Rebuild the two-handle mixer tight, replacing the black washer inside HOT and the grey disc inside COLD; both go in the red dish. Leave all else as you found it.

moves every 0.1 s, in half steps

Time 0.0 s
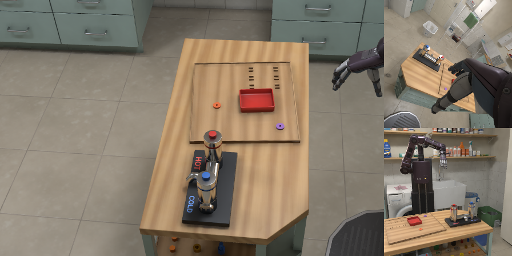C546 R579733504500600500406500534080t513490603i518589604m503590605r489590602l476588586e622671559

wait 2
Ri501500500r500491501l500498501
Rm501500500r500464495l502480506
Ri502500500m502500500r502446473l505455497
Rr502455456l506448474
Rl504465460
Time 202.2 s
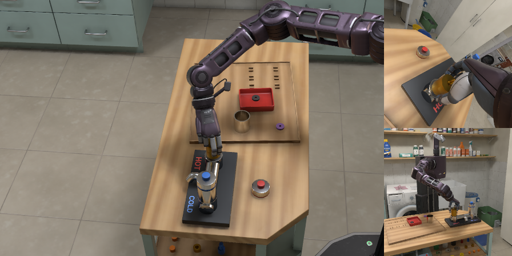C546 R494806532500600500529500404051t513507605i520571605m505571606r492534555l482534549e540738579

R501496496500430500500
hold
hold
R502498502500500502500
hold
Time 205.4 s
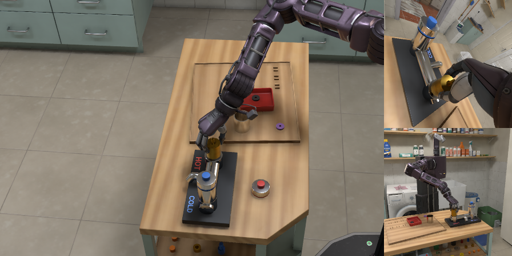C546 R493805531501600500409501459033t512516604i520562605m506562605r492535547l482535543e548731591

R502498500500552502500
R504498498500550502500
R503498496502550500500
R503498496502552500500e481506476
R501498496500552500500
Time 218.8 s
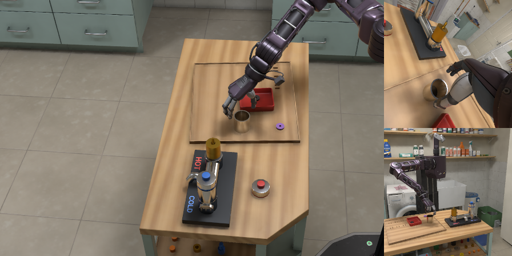C546 R516810570500600500410500457070t513498604i520581605m505581605r492534555l482533550e583730613

hold
hold
hold
R499500496
R499504496
R501514496
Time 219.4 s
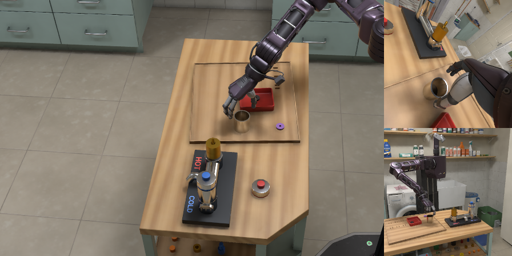C546 R516811571500600500410500457070t513498604i520581605m505581605r492534555l482533550e583730613

R501526496
R501534496
R499534496
R500530498
R502524498
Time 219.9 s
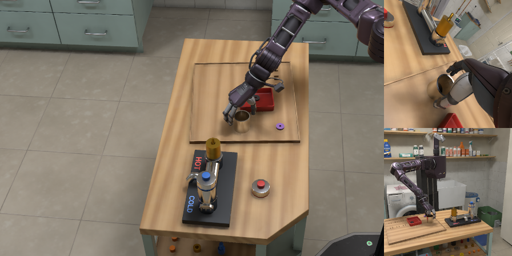C546 R516818571500600500410500457070t513498604i520581605m505581605r492534555l482533550e578731612

hold
hold
hold
Rt500506500i500495500m500495500
R500500500
Rt500506500i500495500m500495500
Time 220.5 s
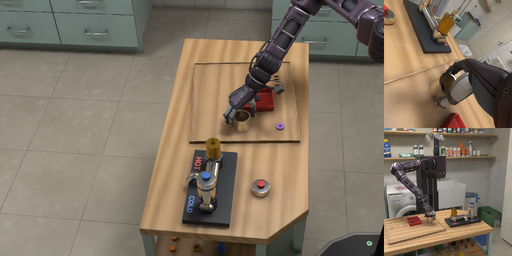C546 R516820571500600500410500457063t513502604i520577605m505577605r492534555l482533550e577731611

Rt500506500i500495500m500495500
Rt500506500i500495500m500495500
Rt500505500i500495500m500495500
Rt500505500i500495500m500495500
Rt500505500i500495500m500495500
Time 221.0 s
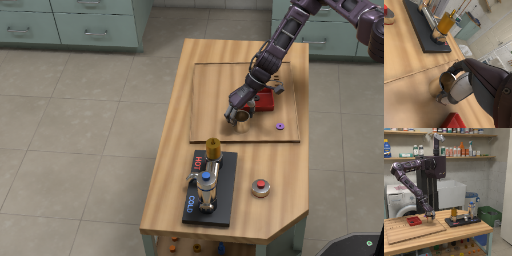C546 R516820571500600500410500457050t513508604i520571605m505571605r492534555l482533550e577731611

Rt500505500i500495500m500495500
Rt500502500i500499500m500499500
Rt500511499i500496500m500496499r500500499l500500499
Rt501520497i499492499m500492498r500500497l500500498
R500496498t502524496i499489499m500490498
R500484498l501500498
R499468496t502523495i499487498m500488497r500500498l501500498
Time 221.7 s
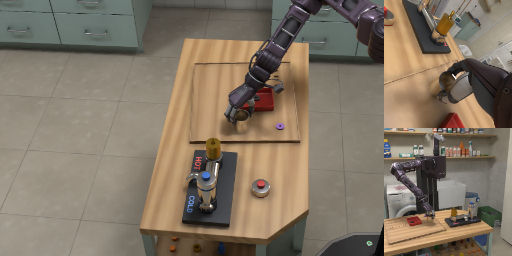C546 R516818571500600500410500457044t513512604i520569605m505568605r492534553l482533548e578731611

R499448492500498500500r500500498e524488511
R494434485500494500500r500500498l500500498e521486509
R484428470500492500500e509490505
R474426453500490500500r500500498l500500498e492496499
R465420434500490500500
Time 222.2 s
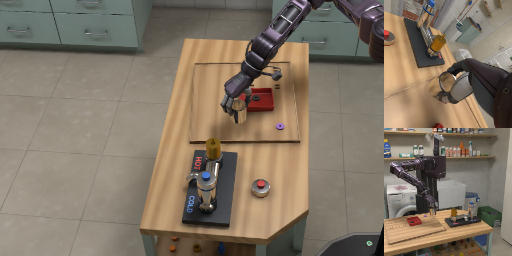C546 R512801564500600500412500452044t513512604i520568605m505568605r492533550l482533545e581729613

R460418424500488500500
R455422417500488500500r500501498l500501499
R453432415500488500500
R448450408500488500500
R448472406500490502500
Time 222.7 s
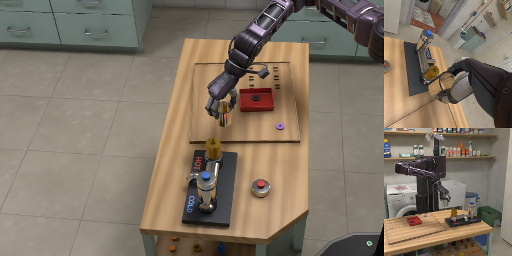C546 R500785544501600500418500443044t513512604i520568605m505568605r492534548l482534544e566728606

R455490417500492502500r500501499l500501499
R465498432500492502500
R478506456500494500500
R489510475
R497508490
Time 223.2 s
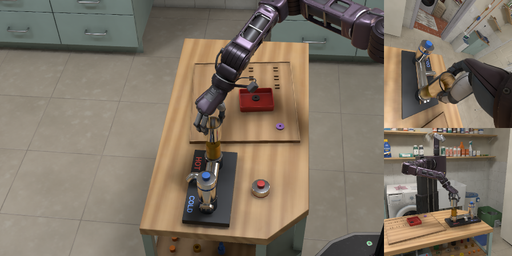C546 R493786531501600500420501439044t513512604i520568605m505568605r492535547l482535543e553728597

Rr499501500
hold
hold
R502516498
R502534500
R502546500
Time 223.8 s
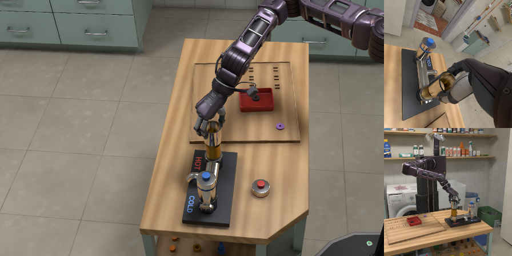C546 R493791531500600500420500440044t513512604i520568605m505568605r491536547l482535543e553729596

R502548500
R504548498
R504546498
R502542498
R502536500
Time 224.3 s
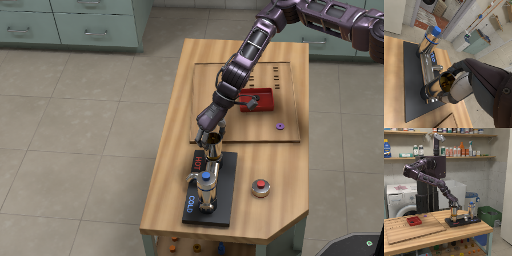C546 R493802531501600500420500439044t513512604i520568605m505568605r491536547l482535543e551733594

R502528500
R502518498
R502510498
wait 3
Rt501518497i499491499m500491498
Rt500506500i500497500m500497500
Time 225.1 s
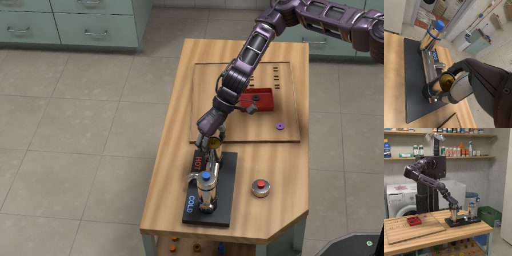C546 R493806531500600500420500439044t513512604i520568605m505568605r491536547l482535543e550735593

Rt500499500i500501500m500501500
Rt500497500i500503500m500503500
Rt500496500i500505500m500505500
Rt500485500i500515500m500515500r500500501l501498502
Rt500487500i500511500m500511500r500498505l500499502
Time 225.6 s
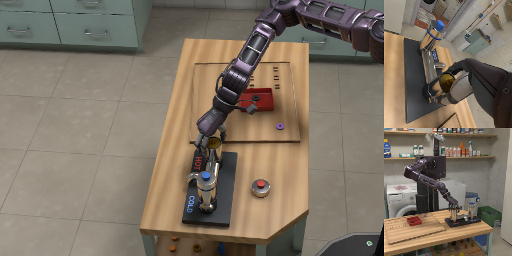C546 R493806531500600500420500439065t513501605i520579606m505578606r491536548l482534544e550735593

Rt500491500i500506500r500499504l500498505
R504496498t500499500l500499503
R504478498t500501500r500500502l501498503
R502456498500498500500l501499502
R504440498500494500500r500500502
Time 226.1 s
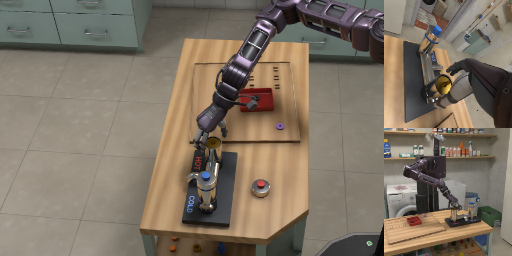C546 R493800531500600500421500439072t513497605i520581606m505582605r491534553l482532548e551733594

R509436493500490500500
R524448483500486500500r500500502l500500501
R541468471500482500500
R559488458500478500500e502490504
R570504451500474500500r500500501l500501501
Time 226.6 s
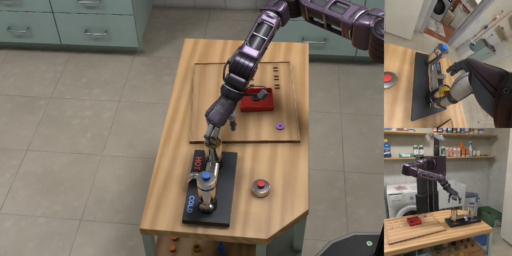C546 R500791527500600500429500430072t513497605i520581606m505582605r491534555l482532549e553730596

R578526446500470500500
R578548446500470500500
R572570449500478500500
R563582454500486498500
R554582461
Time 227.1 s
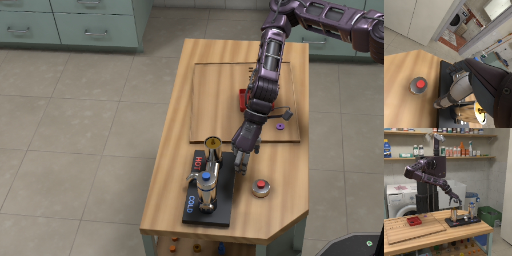C546 R519806513500600500445500416072t513497605i520581606m505582605r491534555l482533550e550735593

R548574468500498500500
R537556475
R526538483
R513518490
hold
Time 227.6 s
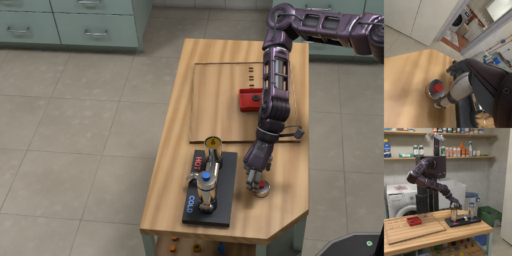C546 R526817509500600500445500416072t513497605i520581606m505582605r491534555l482533550e548744588

hold
hold
R502514500
R502530500
R502540500
R500540498
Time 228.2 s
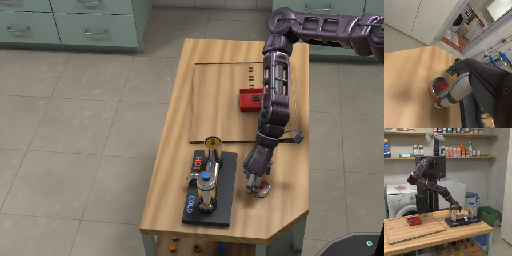C546 R526823509500600500445500416072t513497605i520581606m505582605r491534555l482533550e548747587

R500536498
R502528498
R502516500
R502506500
hold
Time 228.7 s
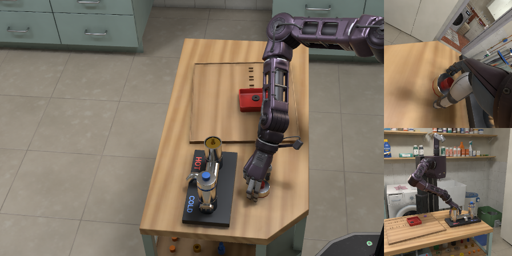C546 R526828509500600500445500416072t513497605i520581606m505582605r491534555l482533550e548750586

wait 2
Rt500504500i500496500m500495500
hold
R502498498t500504500i500496500m500495500
Rt500503500i500496500m500495500
Rt500504500i500496500m500495500
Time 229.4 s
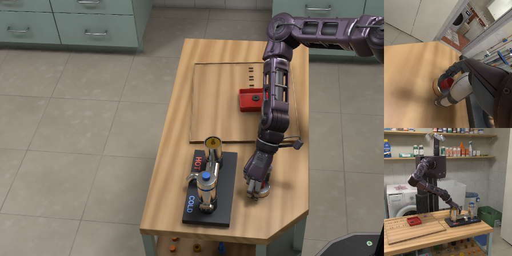C546 R526828509500600500445500416061t513502605i520576606m505575605r491534555l482533550e548750586

Ri500496500m500495500
Rt500503500i500496500m500495500
Rt500503500i500496500m500495500
Rt500503500i500496500m500495500
Rt500503500i500496500m500495500
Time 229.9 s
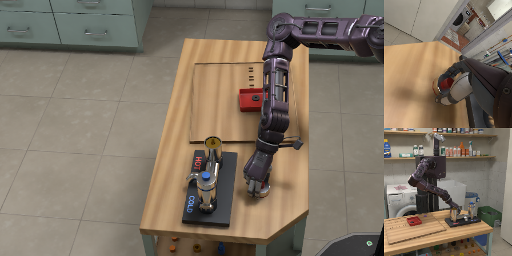C546 R526828509500600500445500416049t513506605i520570606m505568605r491534555l482533550e548750586

Rt500503500i500496500m500495500
Rt500500499i500495500m501500500
Rt500499500i500495500
Ri500495500m500501500
Rt500510500i499497499m500495499r500500499l501500499
Rt501521498i499494499m499490498r500500497l501500498
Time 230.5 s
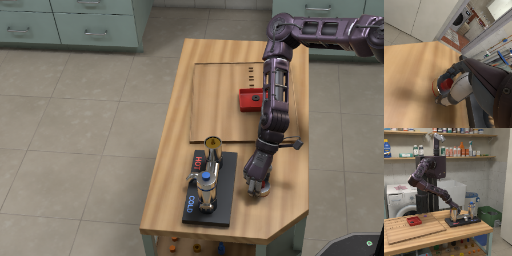C546 R526828509500600500445500416047t513505605i520564606m505566605r491534555l482533550e548750586

Rt502529495i499490498m500487497
Rt502525496l501500498
R500492498t502526495i499486497m500486496r500500498l501500498
R500480498t501525495r500500498
R498464500r500500498l500500498
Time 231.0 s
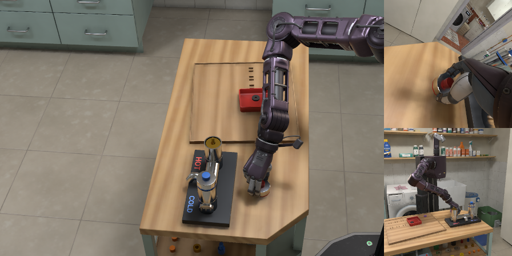C546 R525826509500600500445500416043t513509605i521565605m505564605r491534552l483533547e548750586

R495450505i498487498r500500498l500500498e498462514
R485434510
R472424520r500501498l500500498
R461414525
R455406530
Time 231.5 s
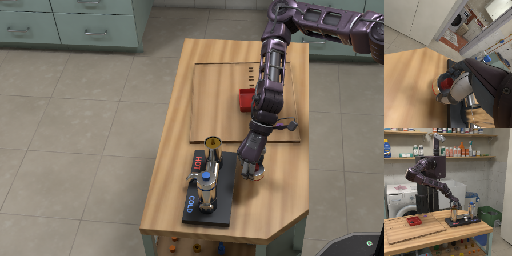C546 R520810513500600500445500416043t513509605i520565605m505564605r492535549l482533544e549738591

R452404532500506500500r500501498l500501499
R446408535500516500500
R439416540500526500500
R431426545500532500500
R429440547500534500500
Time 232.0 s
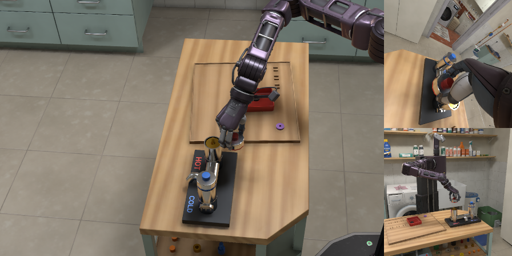C546 R506788523500600500433500425043t513509605i520565605m505564605r492536547l482534543e553729597

R435452545500530500500
R448464535500522500500
R461474525502516500500
R477486513502510500500
R491492505e498492500
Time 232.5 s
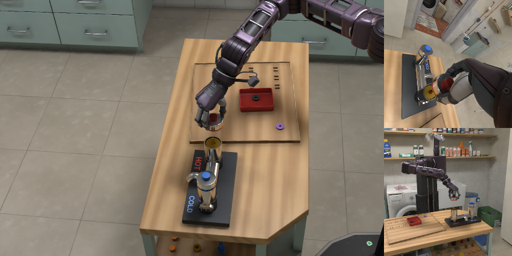C546 R493780531501600500421500439043t513509605i520565605m505564605r492536547l482534543e553727597

Re500494502
R502498498500500502500
hold
hold
R502516498
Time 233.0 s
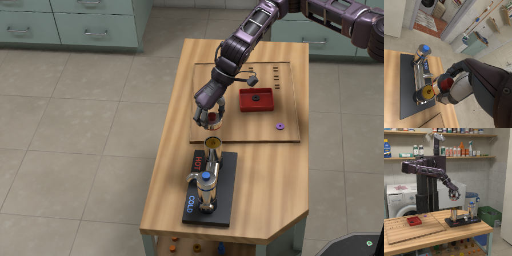C546 R493780531500600500421500439043t513509605i520565605m505564605r492536547l482534543e553726597

R499532496
R499542496
R500542498
R502542500
R504538498
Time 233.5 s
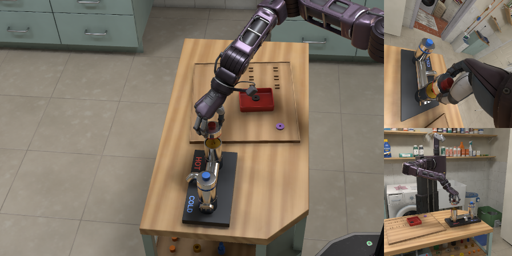C546 R493790531500600500421500439043t513509605i520565605m505564605r492536547l482534543e552729596

R504528498
R502518498
R502510498
R502508498
R502508500
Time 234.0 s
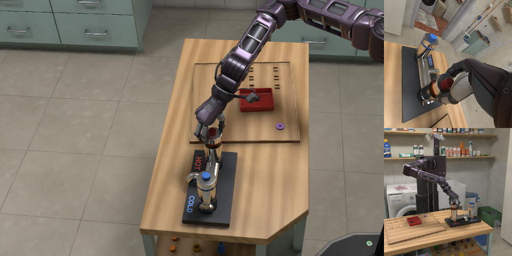C546 R493795531500600500421500439043t513509605i520565605m505564605r492536547l482534543e551731595

R502506500
hold
R502500498
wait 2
R502502498
R502506498
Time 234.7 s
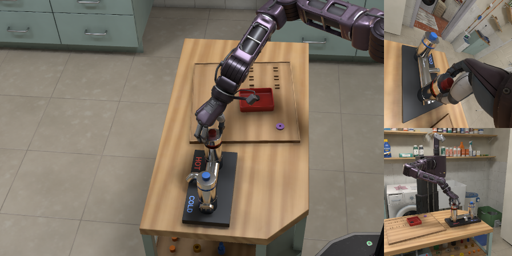C546 R493796531500600500421500439043t513509605i520565605m505564605r492536547l482534543e551731595

R502510498
R502510500
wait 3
R502500498
Rt501520497i499490498m500490497l500501500
Rt500507500i500497500m500497500
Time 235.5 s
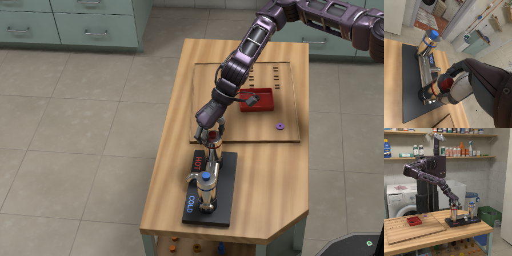C546 R493798531500600500421500439043t513509604i520565605m505564605r492536547l482534543e551732594

Rt500499500i500501500m500501500l500499500
Rt500497500i500503500m500503500l500499500
Rt500496500i500505500m500505500
Rt500495500i500509500m500509500r500500501l500500502
Rt500497500i500506500m500507500r500499505l501499503
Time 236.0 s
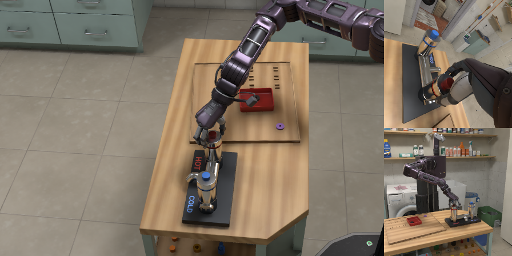C546 R493798531500600500421500439056t513503605i520572606m505572605r492535548l481534544e551732594

Rt500501500m500504500r500500504l501499506
Rt500502500r500499503
R504488499r500500502
R504478499
R506472499r500500502l500500501
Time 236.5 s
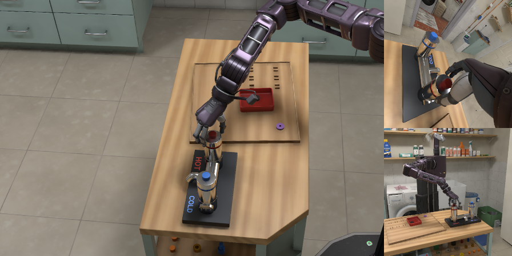C546 R493795531500600500421500439056t513505605i520574605m505574605r492535553l482533549e551731595

R506476499
R504484499r500500502
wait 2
Rr500499501
hold
Rt500512500i500489500m500488500
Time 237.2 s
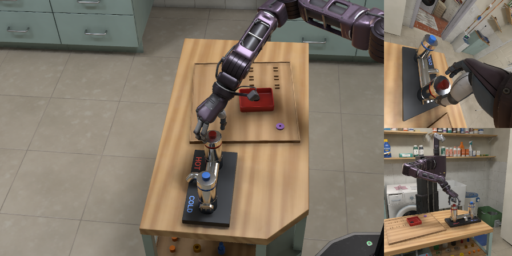C546 R493793531500600500421500439056t513505605i520573605m505574605r492534555l482533550e552730596

hold
Rt500511500i500489500m500488500
Rt500503500i500494500
Rt500503500i500496500m500496500
Rt500503500m500498500
Rt500503499i499497499m500497499
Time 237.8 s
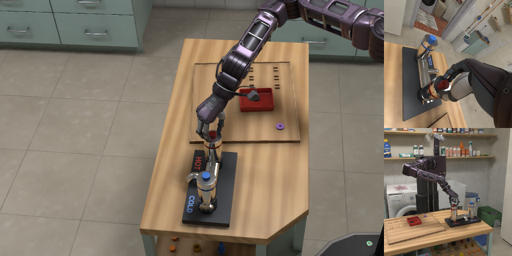C546 R493793531500600500421500439029t513518605i520559606m505559605r492534555l482533550e552730596

Rt500508499i499495499m500496499r500500498l500500499
R500500498t500501500i499500500m500501500r499500500l501500500
R500504498i500502500m500502500r500500501
R500508498r500500501l500500501e493494495
R500512498502500498500m500501500e493498493
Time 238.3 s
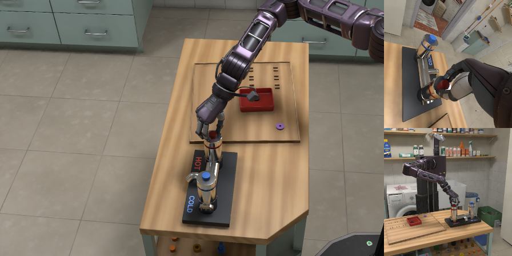C546 R493793531500600500421500439026t513520604i519558605m505559605r492534556l482533550e552730595

R500516498503500496500e491500491
R500522498503500496500i501501501
R500528500503500496500m500501501
R500534502505500493500
R500536502i501502501
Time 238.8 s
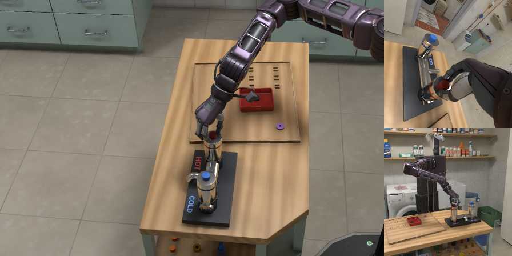C546 R493794530502600501421503439026t512519604i520557605m505558604r492534556l482533550e550729594

Ri501503501m500502502
R502530504t500501500
R504522503500500500500i501504501
R504512503498500502500m500503502
R504504501498500502500t500501500i501505501m500503502
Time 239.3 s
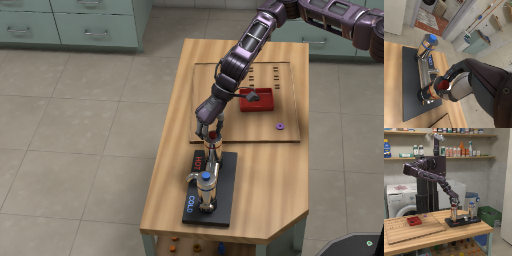C546 R493794531501600500421501439026t512520604i520558605m505559605r492534556l482533550e551730594

R502500500t500501500i501504501
R502500500500500500500m501503501
Ri500500501
Ri499498500
Rt500499500i499497499
R502498498t500494500i499502499m500507500
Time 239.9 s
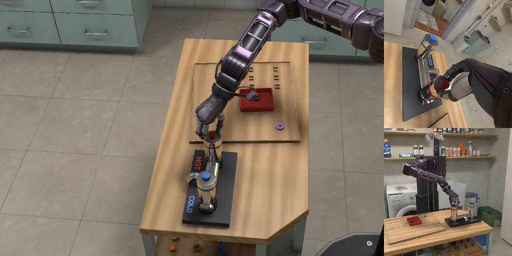C546 R493793531500600500421500439027t512520604i520560606m506560606r492534556l482533550e552730595

R501484496500496500500t500482500i500516499m500521499
R505466491500490500500t500478500i500522500m499529498
R515460478500484502500m499517499
R527468462500480500500m499504500
R537484445500476500500
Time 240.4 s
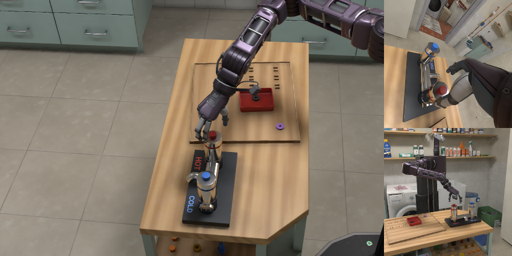C546 R496787528500600500427500432072t512498604i520581606m505585605r492534556l482533550e552728595

R546496432500472500500m500497500
R554502421500468500500
R558502416500466500500e470496468
R556502420500468500500
R549502429500472500500
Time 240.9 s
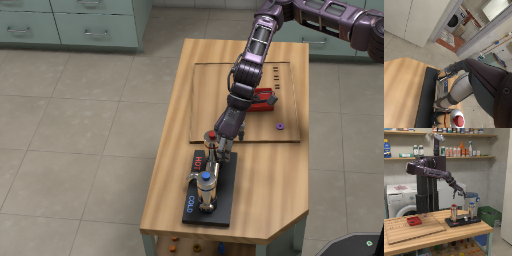C546 R508787509500600500447500415072t512497604i520582605m505582605r492534556l482533550e546728589

R540502447500478500500
R526500464500486500500
R514500480500492500500
R507500491
hold
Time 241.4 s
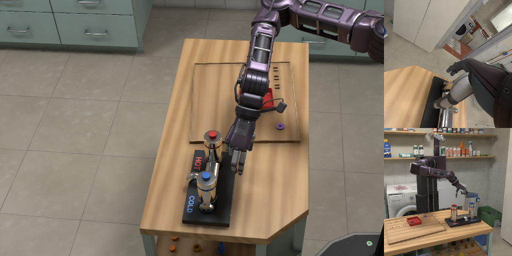C546 R513787501500600500457500410072t512497604i520582605m505582605r492534556l482533550e542728584

hold
B500504497
B501514487
B504529473
R505498491500500500500 B506543460
